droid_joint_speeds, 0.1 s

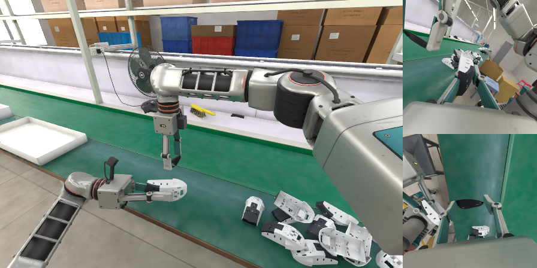R joints 111 13 -104 61 140 -105 24, 689 -119 193, 1 1 -100, 81 -58 0, 75. L joints 52 3 -29 59 -105 110 -102, 563 -70 162, -40 -92 -3, -89 38 26, 14. Torso joints 222. Camera 167 -32 582, 82 -30 -49, -35 -94 0

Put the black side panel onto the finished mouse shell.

[-0.01, 0.08, 0.34, 0.29, 0.00, -0.31, -0.93, 0.49, 0.00, 0.00, 0.00, 0.00, 0.00, 0.00, 0.00, 1.00, -0.001]
